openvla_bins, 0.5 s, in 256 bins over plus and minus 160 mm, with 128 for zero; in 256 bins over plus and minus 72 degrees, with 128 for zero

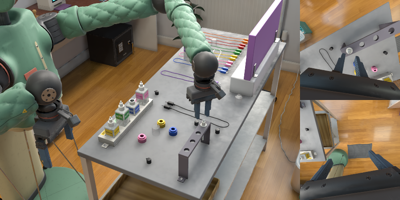R -257 138 1057, 4 82 58, -32 56 -76, 110. L 191 51 1366, 4 81 58, -93 24 -27, 29. Base. Camera 998, -4 -82 -58

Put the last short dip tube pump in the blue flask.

128 128 128 128 128 128 255 132 133 126 128 128 128 67 128 128 128
